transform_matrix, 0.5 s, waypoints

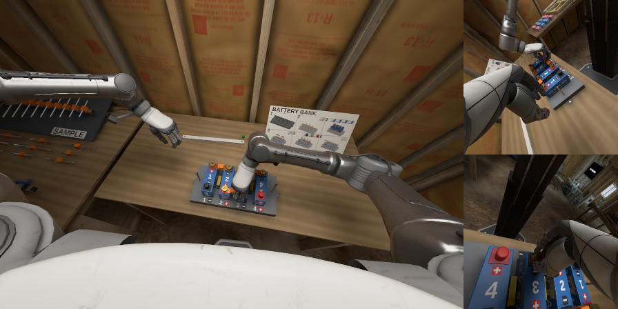R 378 -17 127, 0 0 -100, -88 47 0, 17, tips 16 32 134, 26 64 135, 6 67 135, -11 47 60. L 506 300 262, 0 -1 -100, 20 98 -1, 28, tips 15 -28 134, 26 -72 135, 7 -73 135, -11 -44 71. Base. Head 5 55. Camera 128 9 760, 57 5 -82, 9 -100 0
right matrix: -0.469 -0.883 0.001 0.378 -0.883 0.469 0.001 -0.017 -0.001 0.000 -1.000 0.127; gripper: 0.017; thumb: 0.016 0.032 0.134; index: 0.026 0.064 0.135; middle: 0.006 0.067 0.135; ring: -0.011 0.047 0.060
left matrix: -0.980 0.198 0.001 0.506 0.198 0.980 -0.006 0.300 -0.002 -0.006 -1.000 0.262; gripper: 0.028; thumb: 0.015 -0.028 0.134; index: 0.026 -0.072 0.135; middle: 0.007 -0.073 0.135; ring: -0.011 -0.044 0.071
base: 0.000 0.000 0.000
head: 0.093 0.961

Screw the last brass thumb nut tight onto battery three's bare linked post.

right matrix: -0.994 -0.113 0.006 0.376 -0.113 0.994 0.001 -0.017 -0.006 0.001 -1.000 0.126; gripper: 0.000; thumb: 0.015 0.049 0.129; index: 0.024 0.056 0.133; middle: 0.006 0.057 0.131; ring: -0.011 0.046 0.060
left matrix: -0.980 0.198 0.001 0.506 0.198 0.980 -0.005 0.299 -0.002 -0.005 -1.000 0.262; middle: 0.007 -0.074 0.135; ring: -0.011 -0.044 0.070
head: 0.095 0.961
